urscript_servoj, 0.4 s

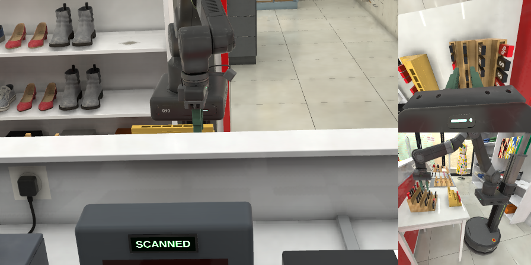R joints -15 50 60 0 70 -74, 675 97 178, 0 0 -100, 100 -2 0, 26. Torso joints 475. Base. Camera 2020 252 751, -91 -10 -40, -9 99 -5
servoj([-0.2606, 0.8686, 1.0451, 0.0032, 1.2300, -1.2945])
rq_move(195)
set_torso([0.475])
set_base([0.000, 0.000, 0.0000])

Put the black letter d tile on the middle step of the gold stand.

servoj([-0.2894, 1.0236, 0.8054, 0.0019, 1.3070, -1.2572])
set_base([0.000, 0.000, 0.0001])
